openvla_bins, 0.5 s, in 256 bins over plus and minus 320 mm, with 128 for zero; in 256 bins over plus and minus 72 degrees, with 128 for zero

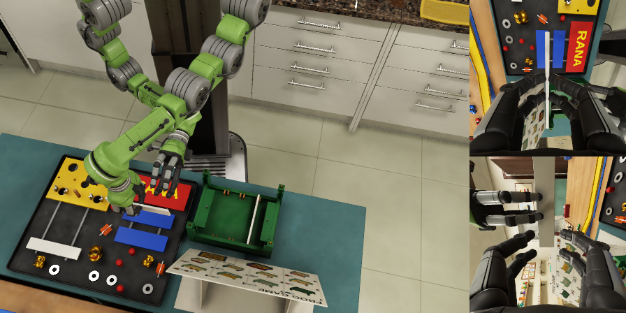R -206 91 1192, -23 87 -43, 2 45 89, 39, tips 19 -28 146, 18 27 146, -18 27 146, -18 -27 146. L -275 127 1150, 2 45 89, 24 -87 43, 0, tips 19 7 146, 18 -9 146, -18 -8 146, -18 7 146. Base. Camera 1363, 0 -51 -86

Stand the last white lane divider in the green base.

91 142 151 128 128 128 84 128 128 128 128 128 128 128 128 128 128 128 128 132 123 121 128 131 134 0 128 128 128 128 128 128 128 128 128 128 128 128 128 128 128
